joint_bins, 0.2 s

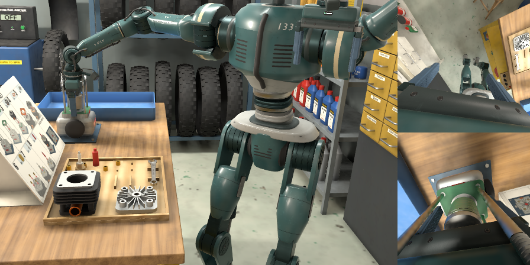R joints 79 105 -108 69 -76 65 14, 184 -720 106, -1 1 -100, 81 59 0, 104. L joints -16 135 42 114 -44 87 -134, 345 233 440, 0 0 -100, 0 -100 0, 110. Torso joints 458. Base. Camera 1278 452 617, -81 -46 -36, -51 86 3

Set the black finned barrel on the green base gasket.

128 128 128 128 128 128 128 242 128 128 128 128 128 128 128 255 128 128 128 128
